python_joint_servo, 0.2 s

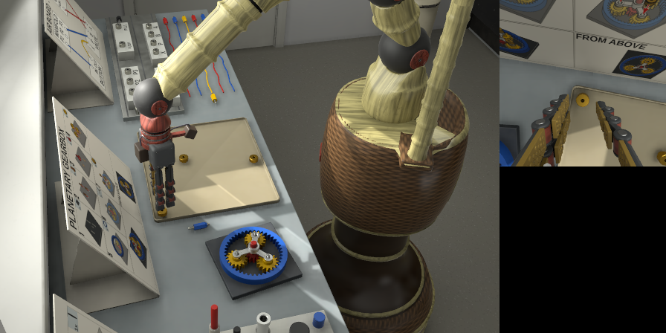R joints -35 27 33 70 1 49 -3, 579 391 73, 0 2 -100, 60 -80 -2, 39. Torso joints 140. Base. Camera 265 1357 1085, 8 -73 -67, -99 -14 4
arm.servo_j([-0.612, 0.477, 0.569, 1.214, 0.024, 0.860, -0.047])
arm.gripper.move(0.039)
torso.move(0.140)
base.move(0.000, 0.000, 0.000)

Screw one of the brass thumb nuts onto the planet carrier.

arm.servo_j([-0.617, 0.514, 0.575, 1.197, 0.007, 0.850, -0.005])
